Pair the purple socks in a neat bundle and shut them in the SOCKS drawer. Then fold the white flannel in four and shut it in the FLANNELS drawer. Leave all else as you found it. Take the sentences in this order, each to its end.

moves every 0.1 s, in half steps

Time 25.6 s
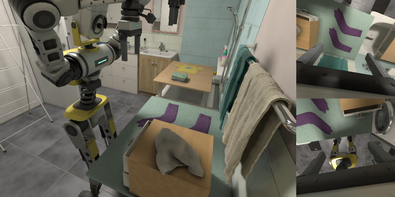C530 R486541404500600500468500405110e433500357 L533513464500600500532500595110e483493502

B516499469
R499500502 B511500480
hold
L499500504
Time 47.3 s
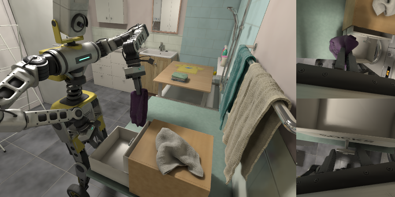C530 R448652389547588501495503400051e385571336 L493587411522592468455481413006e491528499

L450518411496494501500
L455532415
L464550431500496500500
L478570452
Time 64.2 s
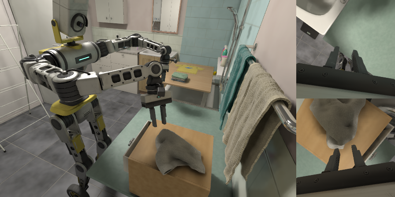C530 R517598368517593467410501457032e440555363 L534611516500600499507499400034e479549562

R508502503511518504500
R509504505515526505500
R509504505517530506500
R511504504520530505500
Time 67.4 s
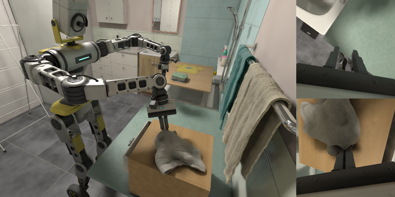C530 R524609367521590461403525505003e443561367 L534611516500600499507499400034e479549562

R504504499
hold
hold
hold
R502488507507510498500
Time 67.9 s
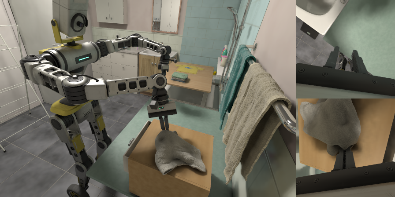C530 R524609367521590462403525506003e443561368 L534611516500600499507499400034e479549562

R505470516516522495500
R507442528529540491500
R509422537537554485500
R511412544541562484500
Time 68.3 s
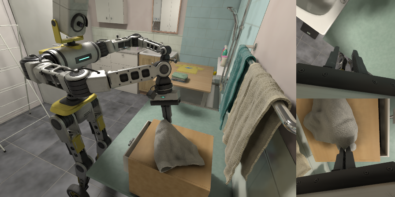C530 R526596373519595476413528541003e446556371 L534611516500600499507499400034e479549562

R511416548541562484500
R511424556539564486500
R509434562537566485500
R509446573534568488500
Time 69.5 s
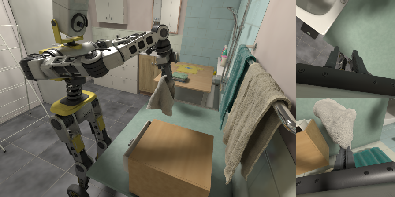C530 R531570427532594506541480589003e453546393 L534611516500600499507499400034e479549562

R496484613527544490500
R489486613526530486500e508518526
R483486613522520484500
R479488611521510482500
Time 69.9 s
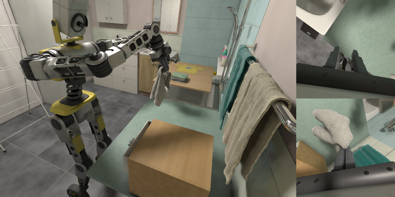C530 R530567448542590513555463575003e455548400 L534611516500600499507499400034e479549562

R475490610519502481500
R474498601516498484500
R474506584512498489500
R476520538504500499500
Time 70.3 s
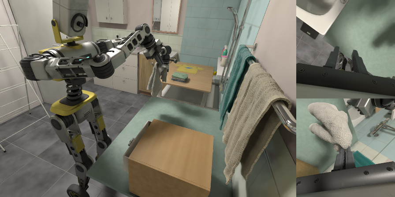C530 R524567469552582523550449570003e456551405 L534611516500600499507499400034e479549562

R482532492494500511500
R483544463490500518500
R479554457489500520500
R472572452489500521500
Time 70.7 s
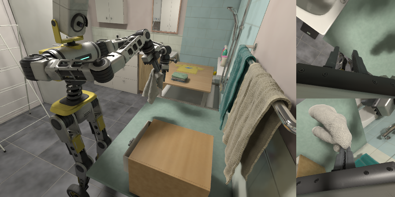C530 R519577464542589517555459573003e456555402 L534611516500600499507499400034e479549562

R468586445489500521500
R463594441490500522500
R460594442490502522500e490552461
R462594445490502522500e487552464
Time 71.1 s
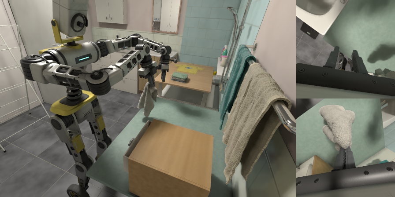C530 R511597452528595511561474575003e454565393 L534611516500600499507499400034e479549562

R464594444489500520500e484550465 L499500497e501492496
R463592441492500518500 L495500484
R462588438492500516500 L489500465500498500500
R460586436494500513500 L479502438502494501500
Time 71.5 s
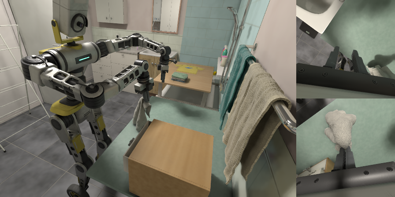C530 R503616439516599505563486576003e450575384 L532612511500600499509499400034e480548561

R460584436494500506500 L471504412500490500500
R459582433497500503500 L465504397500490500500
R460578432497500501500 L463506397500490500500
R460576430497500501500 L463504397500490500500e535484440
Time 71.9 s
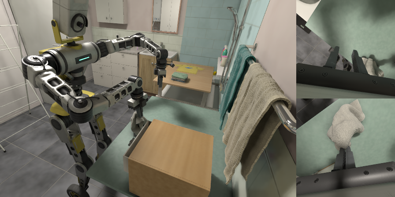C530 R496631427514599503564489576003e440584372 L526612492500600500515500401034e486546552

R460576432 L463506397500490500500e533480435
R460576432497502501500 L465504397500490500500
R460574436496500501500 L466504402500490500500
R470556450 L474504426498492499500
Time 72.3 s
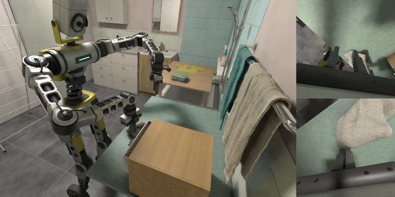C530 R486649411514599500564491577003e429591361 L517613469500600500523500403034e493543537

R481536468 L483502452
R492516485 L493500478
L498500493499500502500
hold
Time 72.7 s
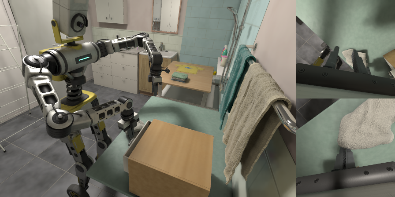C530 R485652408514599500564491577003e425592359 L516614464500600500524500403034e495543532

R500500500
hold
hold
L491512497500492500500
L478528490500482500500
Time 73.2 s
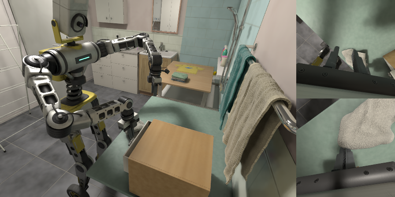C530 R485652408514599500564491577003e425592359 L515614464500600500526500403034e495543532

L463544485500472500500
L451554481500466500500
L448560478500462500500
L448560478500462500500
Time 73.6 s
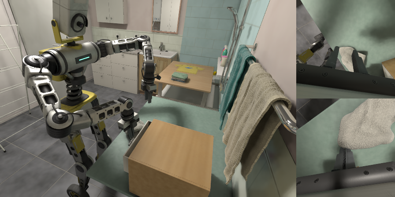C530 R485652408514599500564491577003e425592359 L505627460500600500551500414034e496547528

L448560478500462500500
L448560478500462500500e508518463
L448560478500460500500e508522465
L449558481500462500500e506530462
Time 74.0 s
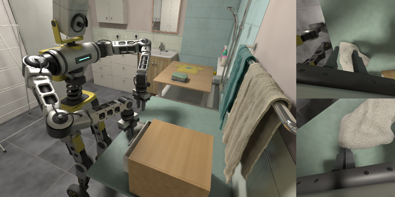C530 R485652408514599500564491577003e425592359 L494640455500600500573500432034e498552521

L457546483500470500500
L470532488498478499500
L485518493498486499500
L494506498
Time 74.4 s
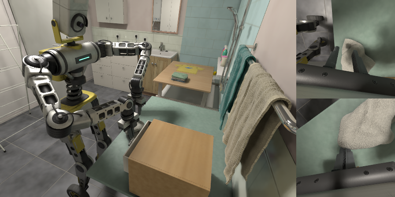C530 R485652408514599500564491577003e425592359 L488646453500600499582499443034e499556516

hold
hold
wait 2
L502514501499502497500
L501530503497504495496
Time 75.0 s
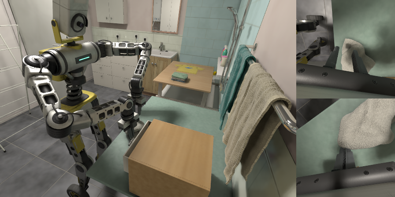C530 R485652408514599500564491577003e425592359 L488647453501600499582499442034e499557516

L501548504494506492500
L501558504492506491500e497552509
L501552503e494562517
L502536501e494550513
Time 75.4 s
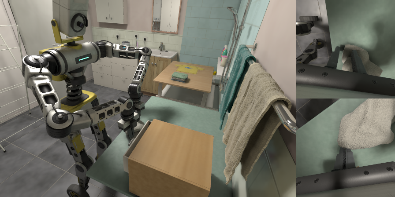C530 R485652408514599500564491577003e425592359 L488657454506600495579493440030e498566518

L503524499e496528505
L503518499500500500492e498516499
L503508497
L503504497500500500493
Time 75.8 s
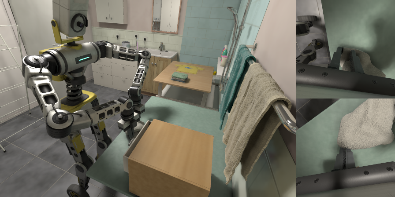C530 R485652408514599500564491577003e425592359 L489661454506600495579492440022e498570518

L506502496
L506504496500500500494
L508504496
L508504496500500500495
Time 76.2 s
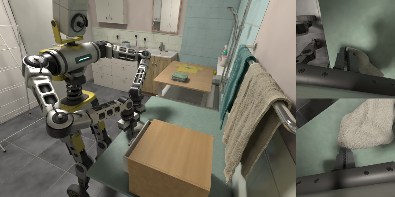C530 R485652408514599500564491577003e425592359 L490661453506600495579492440008e498570517

L508504496
L506504496
hold
hold
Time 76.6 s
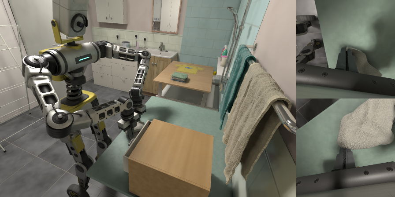C530 R485652408514599500564491577003e425592359 L491661452506600495579492439003e498571517

hold
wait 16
R503490503500510500500 L504490506500498500500
R506476508501520503500 L511472510
R510458514503532503500 L520448517502496501500
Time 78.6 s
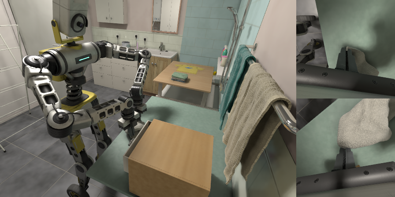C530 R485650409513599500569491572003e426592359 L492658453506600495580492440003e498569519

R513446519504542506500 L524428523502494501500
R514440522506548506500 L525418525e498448544
R514438522506550506500 L525416527500496500500e497448541
R514436522505550504500e517490512 L527414526500494500500e492450542
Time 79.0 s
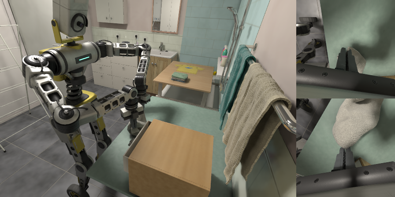C530 R488640413510600500587491549003e431589363 L497644457506600495581492442003e497559527

R513434523505548504500e529482520 L529414527502494501500
R515428524506548502500 L532412530502494501500
R516422522506546502500e532462517 L534412531501494498500
R516416522506544500500e530452512 L536412531499494497500
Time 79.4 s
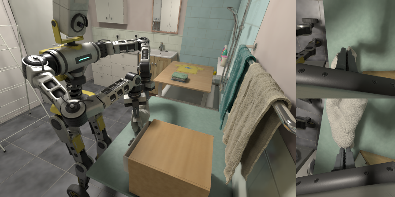C530 R491623418508600501599492512003e437584367 L504623464507600496584492446003e494550536

R516414522505542497500e529438508 L537412529499496496500
R516414522506540496500e528432510 L537414529499496496500
R516414522506538496500e521424505 L536414531499496496500
R516416520506538496500e521422511 L538416530499494496500
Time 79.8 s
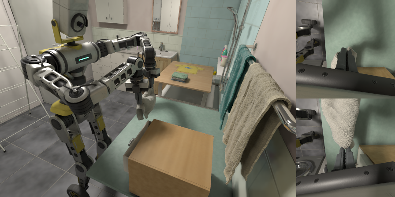C530 R495604423511599502598490482003e443570369 L512604470510599495585489449003e490543543

R514420520503536497500e515428511 L537420529499494496500
R511438516503528497500e514446515 L526438522
R507458511503518499500 L518458515499498497500
R503480505503510499500 L511480506
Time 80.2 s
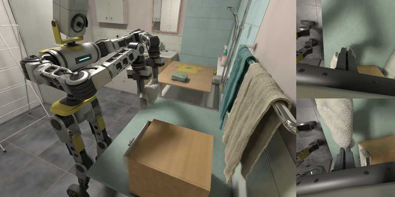C530 R497591426513599502592488463003e446558372 L518591475513599495586486451003e488540547

hold
R501500498 L500500500
hold
hold
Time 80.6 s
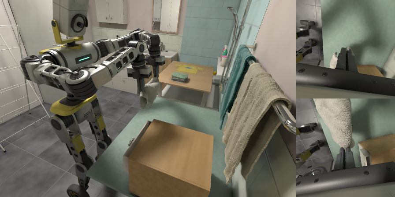C530 R497590426514599502591488461003e446558372 L518590476513599495586486451003e488539547

hold
hold
hold
hold
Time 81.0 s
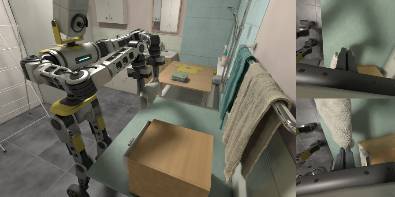C530 R497590426514599502591488461003e446558372 L518590476513599495586486451003e488539547

hold
hold
hold
hold
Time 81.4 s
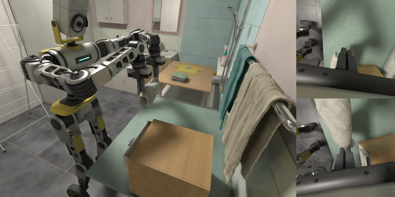C530 R497590426514599502591488461003e446558372 L518590476513599495586486451003e488540547

hold
hold
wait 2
R497512508499496502500 L496512507
R494528519499490504500 L490528518501500503500
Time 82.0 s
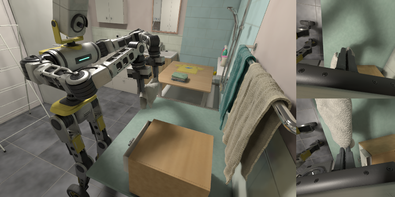C530 R497592427513599502592489463003e446558372 L517592476513599495586486451003e487540547

R488552534498482506500 L485552533503500505500
R483570543498476506500 L479570544504498506500
R482580547496474505500 L475580549504498508500
R483580545496472505500 L476582545502500507500e482526534
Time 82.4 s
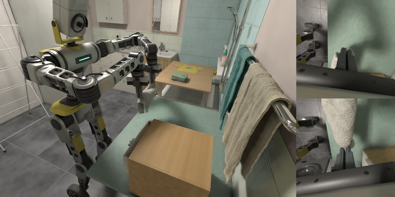C530 R494604435509600502597491477003e448564376 L514604484509600497587491452003e485546554

R483578537498474506500 L481580538
R492574525499478502500 L487574525502500501500
R512572508500482500500 L502568511
R531566496500484500500 L523562499
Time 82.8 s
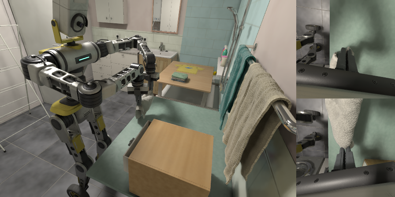C530 R494622440507600502600494495003e449572380 L512622490507600498587493451003e483551557

R549560487498486499500 L542556489
R561554481498486499500 L553548482
R567552476498486499500 L556544479500500500500
R565550476499488497500 L556544479
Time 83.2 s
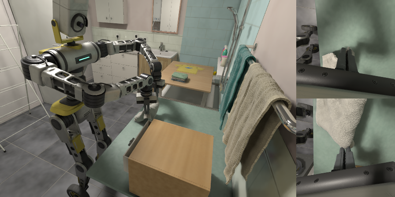C530 R507634436506600502600494505003e450576385 L523633486506600498587494451003e488555550

R565550478499490491500 L556544479
R563548477500490487500 L556542479
R561546476499492483500 L556540479
R560544478501494479500 L556538479e519520449
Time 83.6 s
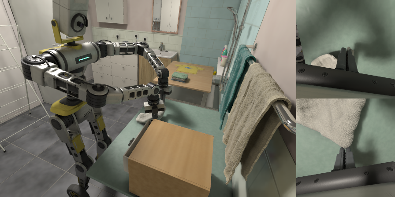C530 R519644431515599502598485511003e451579391 L535642482506600498587494451003e493560540

R560546478501494477500 L554536478e519520445
R558544477501494477500 L552536477e514522448
R546536482500496481500 L542530482
R534522488500498487519 L532520487
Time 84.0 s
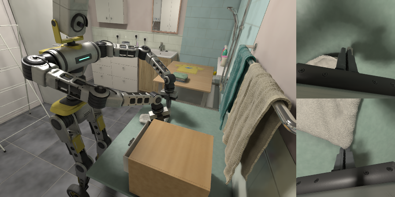C530 R530653427529596503595471515006e451583396 L545649477506600498587494451003e497564529

R517506493500498494500 L516510495
R504488499501492496506 L505504497
R492462504501476498500
R483438507500458500503
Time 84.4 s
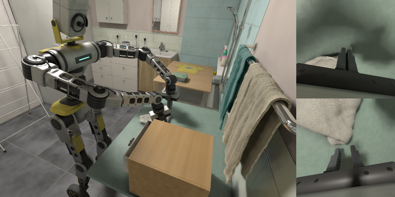C530 R531648427530595507591469526029e450582394 L546649477507600498587493451003e497566526

R477426511497444501500
R473428518496438501500
R468448531493434502500
R465468541489434502500
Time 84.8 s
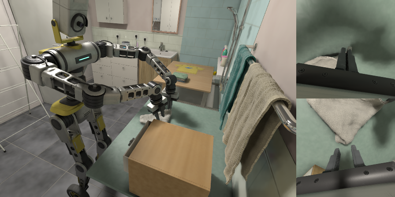C530 R524635432524596516570472565029e450576385 L546649477507600498587493451003e497566526

R462482549485436501500
R460488550483436501503
R460492550483436501500
R462492550483436501500
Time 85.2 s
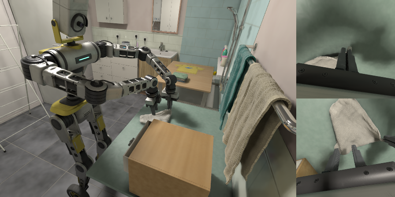C530 R516632442517598513532482593032e451574388 L546649477507600498587493451003e497566526

R462492550485436501500
R461492552485436501500
R460492550483436501500
R462492549483438501500
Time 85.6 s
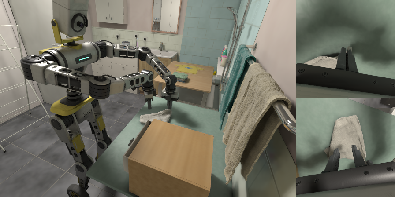C530 R508631453511599508485494599032e454571394 L546649477507600498587493451003e497566526

R467494542485446499500
R474494533489458501500
R485496518494476500500
hold
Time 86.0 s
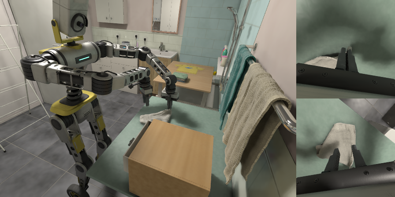C530 R503630459510599504461501592032e455569399 L546649477507600498587493451003e497566526

hold
hold
R496516507501500504503
R487532514498498506500
